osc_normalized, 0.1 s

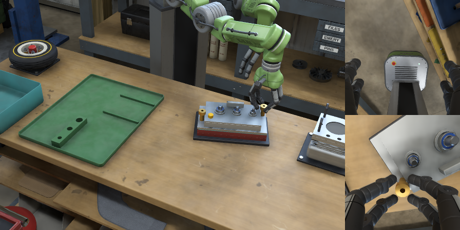R 632 -151 93, 0 0 -100, -93 -38 0, 16, tips 19 -16 147, 18 16 146, -18 16 147, -18 -16 147. L 386 46 54, 0 0 -100, 0 -100 0, 126, tips 18 74 147, 18 -74 147, -18 -74 147, -18 74 147. Base. Camera 1514 -1118 984, -67 45 -60, 54 84 2

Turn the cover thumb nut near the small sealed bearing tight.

[0.000, 0.000, 0.000, -0.004, -0.003, 0.353, 0.74, 0.000, 0.000, 0.000, 0.000, 0.000, 0.000, 0.000, 0.000, 0.000, 0.000, 0.000, 0.000, 0.000, 0.000, 0.000, 0.000, 0.000, 0.000, -1.00, 0.000, 0.000, 0.000, 0.000, 0.000, 0.000, 0.000, 0.000, 0.000, 0.000, 0.000, 0.000, 0.000, 0.000, 0.000]
